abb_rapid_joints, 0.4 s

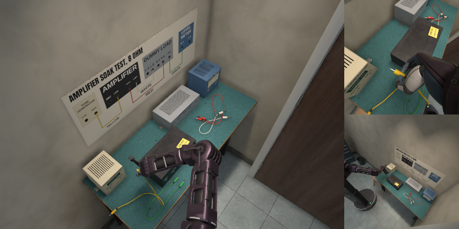R joints 52 97 -86 104 57 -50 152, 352 -517 174, 53 21 -82, -35 -83 -44, 1, tips 15 29 90, 16 47 91, 5 37 53, -9 36 47, -18 35 43. Torso joints 810. Base. Camera 102 -61 1234, 12 -61 -78, -99 -17 -2
MoveAbsJ [52.4,96.5,-86.3,104.3,57.1,-50.4,151.8], vmax, fine, tool0;
g_MoveTo 0.5;
Set_thumb [14.8,29.1,89.8];
Set_index [15.5,47.1,90.9];
Set_middle [5.4,37.4,53.0];
Set_ring [-8.8,35.9,47.0];
Set_little [-18.3,34.8,42.6];
Set_torso [810.3];
Set_base [0.0,0.0,0.0];

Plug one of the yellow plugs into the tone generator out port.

MoveAbsJ [48.6,75.4,-87.2,85.6,58.1,-56.5,154.9], vmax, fine, tool0;
g_MoveTo 0.0;
Set_thumb [16.6,43.3,82.6];
Set_index [19.2,32.3,80.6];
Set_middle [5.5,37.5,53.1];
Set_ring [-9.0,36.1,46.9];
Set_little [-18.0,34.9,42.6];
Set_base [-0.1,0.3,0.0];
